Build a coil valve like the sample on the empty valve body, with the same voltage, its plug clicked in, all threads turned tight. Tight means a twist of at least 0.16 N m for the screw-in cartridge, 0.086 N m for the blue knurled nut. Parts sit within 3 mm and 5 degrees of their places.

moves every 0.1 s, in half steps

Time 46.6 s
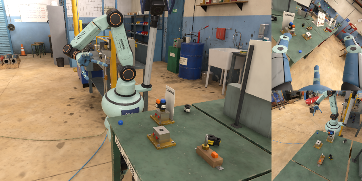C520 R440563529573523435435491424142t500418647i571541647m429541647e465499579

hold
B499499501
B498496504
B495492508
B492487513
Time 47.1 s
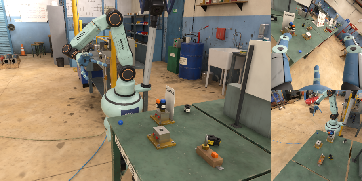C520 R439563529573524436436491423142t500418647i571541647m429541647e463499579

B490483517
B488479520
B486476523
B485473526
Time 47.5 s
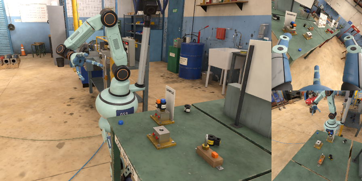C520 R433563527577524441441491420142t500418647i571541647m429541647e454499579

B483470529
B482467532
B481465534
B480463536
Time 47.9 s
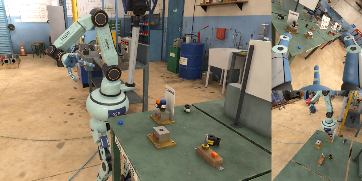C520 R423563523582523448449491415142t500418647i571541647m429541647e439499576

B479462537
B479462537
B479462537
B479462537
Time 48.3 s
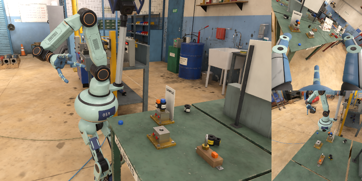C520 R412563517588523458459491409142t500418647i571541647m429541647e422499571

B479463536
B480464535
B481466533
B482468531
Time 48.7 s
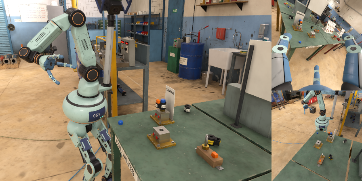C520 R402563510592523468469491405142t500418647i571541647m429541647e406499565

B483470529
B485473526
B487477522
B489481519
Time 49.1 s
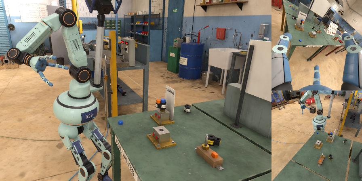C520 R396563505594523474476491403142t500418647i571541647m429541647e395499560

B491485516
B493488512
B495492507
B498496503
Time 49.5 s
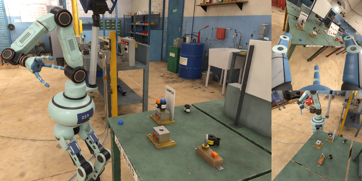C520 R392563501595523479480491402142t500418647i571541647m429541647e390499557

B500498502
B501497503
B502494506
B503490508
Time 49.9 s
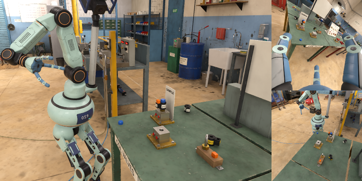C520 R393563500595523480481491402142t500418647i571541647m429541647e389499555

B504487511
B504484513
B505482516
B506479518
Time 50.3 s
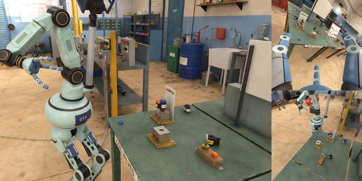C520 R394563493596523483485491402142t500418647i571541647m429541647e388499548

B507477520
B507474522
B508472524
B509470526
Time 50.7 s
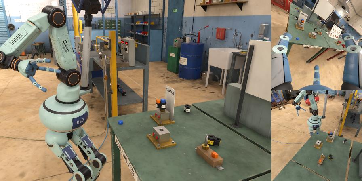C520 R396563482597523490492491401142t500418647i571541647m429541647e386499536

B510469528
B510467529
B510465530
B511464531
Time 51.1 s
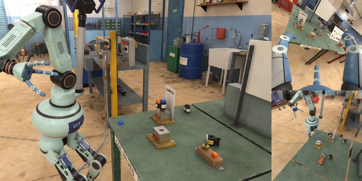C520 R399563469597524497499491400142t500418647i571541647m429541647e386499521

B511463532
B512462533
B512462534
B512461534
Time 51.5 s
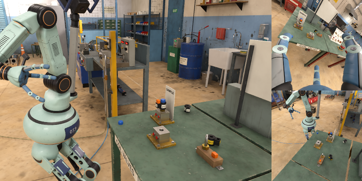C520 R406563451597523508510491401142t500418647i571541647m429541647e386499503

B512461534
B512461534
B512462534
B511462533
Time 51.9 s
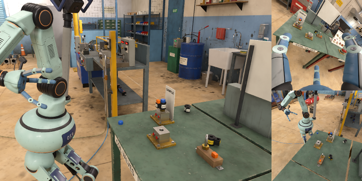C520 R414563435595523518521491403142t500418647i571541647m429541647e389499485

B511463532
B511464531
B511465530
B510466530
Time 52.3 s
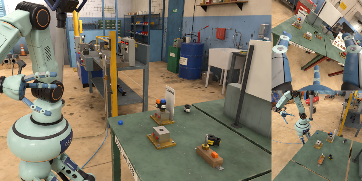C520 R421563422594523526529491405142t500418647i571541647m429541647e393499468

B509468528
B509470526
B509472524
B508474523
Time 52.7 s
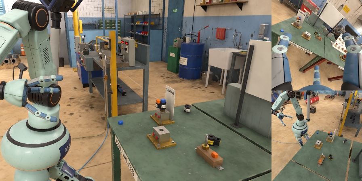C520 R431563410591523535538491408142t500418647i571541647m429541647e398499454

B507477520
B506479518
B505481516
B504484514
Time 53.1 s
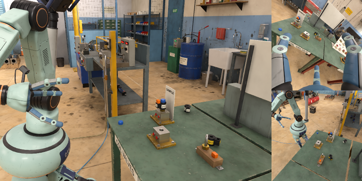C520 R438563402589523540543491410142t500418647i571541647m429541647e402499445

B504487512
B503490509
B502493506
B501496504
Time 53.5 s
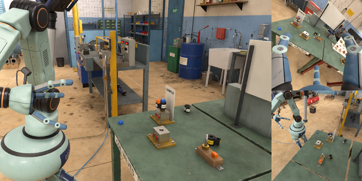C520 R441563399587523542545491411142t500418647i571541647m429541647e404499440

B501498502
B504495505
B510490512
B516483520
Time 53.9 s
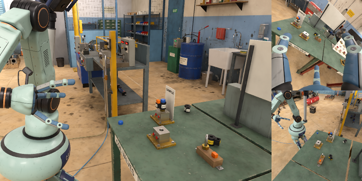C520 R444563398587523544547491412142t500418647i571541647m429541647e407499438

B522478527
B527473532
B531470537
B533468539
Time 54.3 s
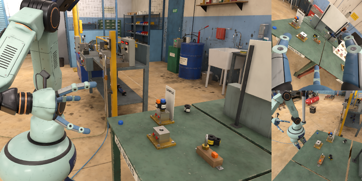C520 R462563392582523552555491417142t500418647i571541647m429541647e421499429

B533467541
B533467541
B532469539
B530472536
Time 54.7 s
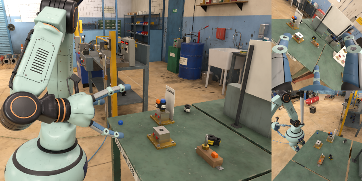C520 R487563386575523562565491424142t500418647i571541647m429541647e441499418

B526475531
B521479525
B515485518
B508491511
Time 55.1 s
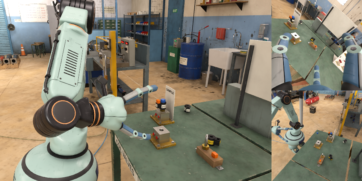C520 R503563385570524568571492430142t500418647i571541647m429541647e455499413

hold
hold
hold
hold
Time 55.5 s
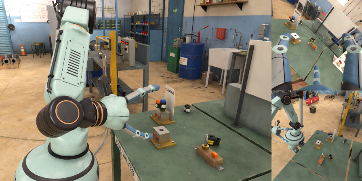C520 R504563385569523568571491430142t500418647i571541647m429541647e456499413

hold
hold
hold
R504508505497498503500t500508500i493496500m507496500
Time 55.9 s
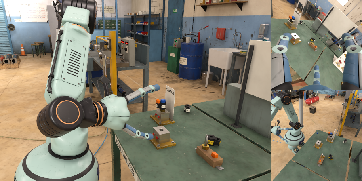C520 R504563385569524568571491430142t500418647i571541647m429541647e456499413

R512518508492494507500t500512500i490494500m510494500
R520532514485488512500t500511500i490495500m510495500
R527544520477482517500t500508499i491495499m509495499
R534554523467478521500t500506500i491495500m509495500
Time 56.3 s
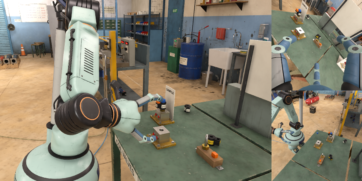C520 R509572389559540571579490440118t500432647i557533647m443533647e458499414

R541556523458474520500t500505500i491494500m509494500
R546550519451472516500t500506500i490494500m510494500
R547542512447470511500t500507500i490494500m510494500
R554534508441468507500t500508500i490494500m510494500
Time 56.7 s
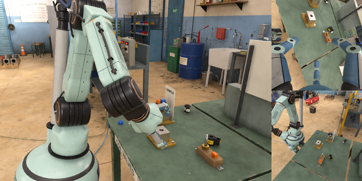C520 R518583392538570560592482464095t500440647i546526647m454526647e461498421

R564524506437466502500t500508500i490494500m510494500
R577510507434464495500t500508500i490494500m510494500
R592500511431460487500t500508500i490494500m510494500
R603494519431458481500t500509500i490494500m510494500
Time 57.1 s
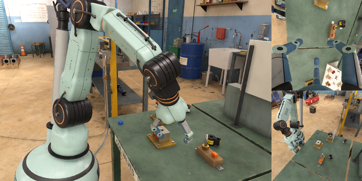C520 R536586393529591528595469505070t500450647i534520647m466520647e460498429

R613492534433456476500t500511500i495498500m505498500
R611502552441454475500t500512500i496498500m505498500
R603516568450454476500t500512500
R586534581460454479500t500506499i489494497m511493497
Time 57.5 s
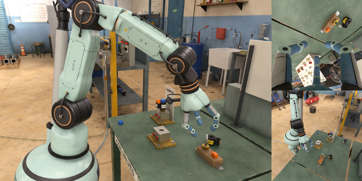C520 R560588404540592501579465550053t500464647i529517647m471517647e461498434

R570550589468456482500t500504500i499499500m501499500
R551556585476462488500t500502500
R533552575482470492500
R518538553489480493500
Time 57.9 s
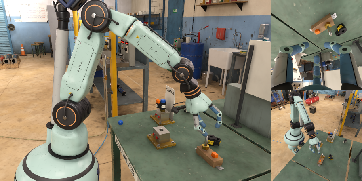C520 R571599421547588497560470574049t500467647i528516647m472516647e467500435

R507524531494488496500
R501512515497494499500
R500506504
hold
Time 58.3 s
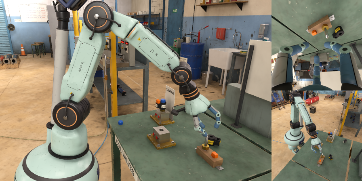C520 R571601424548587497557471577049t500467647i528516647m472516647e468500436

hold
hold
R501502504502500506500t500502499i497498499m503498499
R505508509500498513500t500509498i488493496m512493496
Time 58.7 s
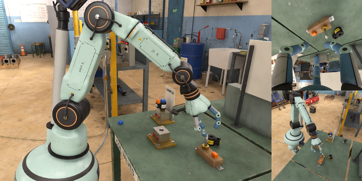C520 R572601425546589498558472577047t500468646i527515646m473515646e469501436

R513516517500498522500t500503500i495498499m504497499
R517524523501498532500t500510497i488493495m512493495
R519534529503498542500t500498501i504502502m496503502
R521546533502498546500t500498501i505503502m495503502
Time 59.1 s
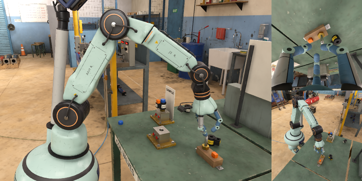C520 R574608430521598499562487578032t500474645i520511644m480511645e481506436

R520562531501498542500
R518572525503498535500
R509570514501498521500
R501562504
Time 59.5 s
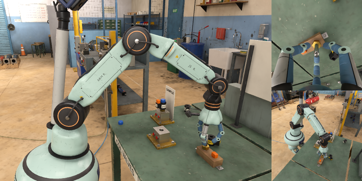C520 R577622435499600500562501579042t500471646i525515646m475514646e500519437

R498546501
R498530501
R500516500
hold
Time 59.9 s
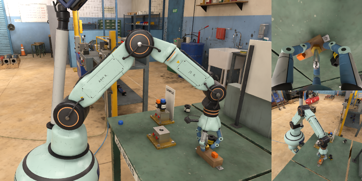C520 R577628435500600500562500579042t500471646i525515646m475514646e502522437

hold
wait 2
Rt500504500i496498500m504498500
hold
Rt500504500i496498500m504498500
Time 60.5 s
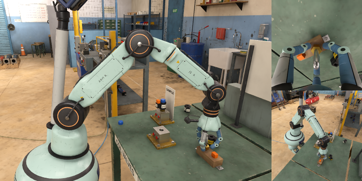C520 R577628435500600500562500579036t500474646i523513646m477513646e502522437

Rt500504500i496498500m504498500
Rt500504500i496498500m504498500
Rt500504500i496498500m504498500
Rt500504500i496497500m504498500
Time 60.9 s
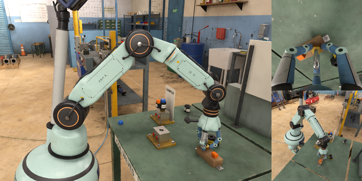C520 R577628435500600500562500579027t500479646i518511646m482511646e502522437

Rt500504500i496497500m504497500
Rt500501500i500499500m500499500
Rt500511495i487492493m514492493
Rt500521488i474485482m526485482
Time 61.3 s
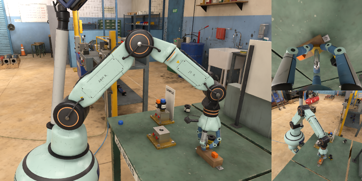C520 R577628435500600500562500579022t500481646i516509646m484510646e502522437

Rt500529482i466481473m534480472
R500494500m533481473
R500482500t500527484m532481474
R500464500500498500500t500526484
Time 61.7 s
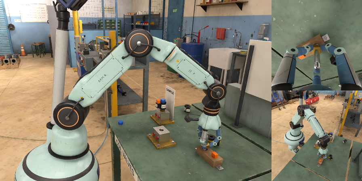C520 R577626435500600500562500579020t500482645i516509646m485510646e502521437

R498448501500492500500
R486440507500474500500
R465444522500448500500
R446454533500424500500
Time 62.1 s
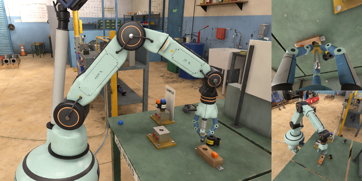C520 R572614438501600500537500593020t500482645i515510646m485510646e495515438

R433466542501408502500
R427474544501400502500
R427482544501398502500
R427488544501398502500
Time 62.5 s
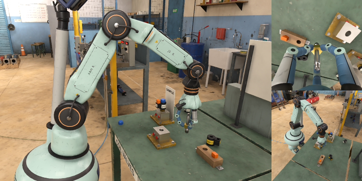C520 R556609447500600500463500593020t500482645i515510646m485510646e481507440

R427490544500400500500
R427492544500402500500
R424496543501404502500
R432500540501416502500
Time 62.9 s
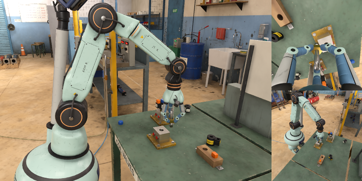C520 R542608456501600500414501551020t500482645i515510646m485510646e469501441

R442504534501434502500
R460510524501456502500
R481514511501478502500
R495512504501492502500
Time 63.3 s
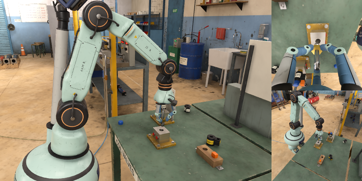C520 R532611462500600500402500517020t500482645i515510646m485510646e464499441

R500506500
hold
R500500500
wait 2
R500500500
